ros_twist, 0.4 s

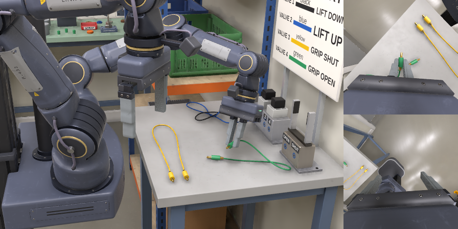R 182 -431 330, 0 0 -100, -60 -80 0, 110. L 482 -104 79, -27 -22 -94, -62 79 0, 13. Base. Camera 66 -1150 663, 20 89 -41, 98 -22 1

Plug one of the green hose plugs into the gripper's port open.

right_twist: {linear: {x: 0.000, y: 0.001, z: 0.000}, angular: {x: 0.00, y: 0.00, z: 0.00}}
right_gripper: {position: 0.110}
left_twist: {linear: {x: 0.069, y: 0.001, z: 0.010}, angular: {x: 0.00, y: 0.01, z: 1.49}}
left_gripper: {position: 0.000}
cmd_vel: {linear: {x: 0.000, y: 0.000}, angular: {z: 0.000}}
